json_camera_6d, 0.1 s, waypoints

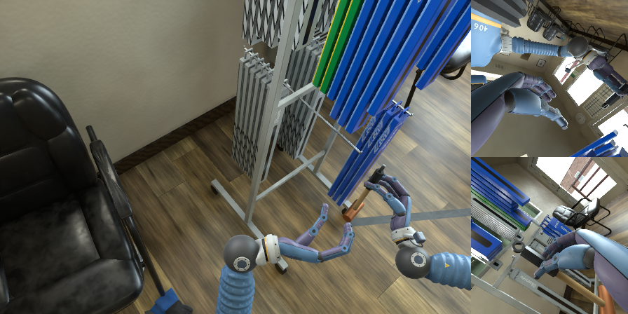R 391 71 1040, -71 -68 18, 68 -59 44, 19, tips 15 21 145, 23 56 142, 6 54 142, -10 55 138. L 234 146 866, 70 -69 19, -70 -62 36, 52, tips 15 -8 144, 23 -75 142, 6 -75 142, -10 -76 138. Camera 1754, 6 -54 -84
{"right": {"position": [0.391, 0.071, 1.040], "rotation": [0.187, -0.435, -0.881, 0.676, -0.593, 0.437], "gripper": 0.019, "thumb": [0.015, 0.021, 0.145], "index": [0.023, 0.056, 0.142], "middle": [0.006, 0.054, 0.142], "ring": [-0.010, 0.055, 0.138]}, "left": {"position": [0.234, 0.146, 0.866], "rotation": [0.133, 0.384, 0.914, -0.700, -0.616, 0.361], "gripper": 0.052, "thumb": [0.015, -0.008, 0.144], "index": [0.023, -0.075, 0.142], "middle": [0.006, -0.075, 0.142], "ring": [-0.010, -0.076, 0.138]}}

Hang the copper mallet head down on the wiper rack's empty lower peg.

{"right": {"position": [0.387, 0.067, 1.044], "rotation": [0.176, -0.417, -0.892, 0.756, -0.522, 0.394], "gripper": 0.004, "thumb": [0.018, 0.050, 0.143], "index": [0.021, 0.040, 0.135], "middle": [0.006, 0.046, 0.138], "ring": [-0.010, 0.048, 0.135]}, "left": {"position": [0.233, 0.146, 0.865], "rotation": [0.130, 0.385, 0.914, -0.699, -0.618, 0.359], "gripper": 0.052, "thumb": [0.015, -0.007, 0.144], "index": [0.023, -0.075, 0.142], "middle": [0.006, -0.075, 0.142], "ring": [-0.010, -0.076, 0.138]}}
